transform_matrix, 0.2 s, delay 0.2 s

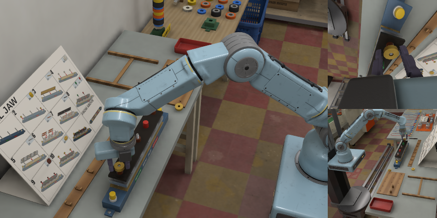R 602 291 113, 0 0 -100, 86 51 0, 34. Base. Camera 238 988 1003, 25 -71 -66, -94 -33 0
matrix: -0.511 0.859 0.002 0.602 0.859 0.511 -0.003 0.291 -0.003 0.000 -1.000 0.113; gripper: 0.034
base: 0.000 0.000 0.000

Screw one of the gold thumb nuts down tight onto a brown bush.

matrix: -0.980 0.199 0.001 0.614 0.199 0.980 0.004 0.283 0.000 0.004 -1.000 0.113
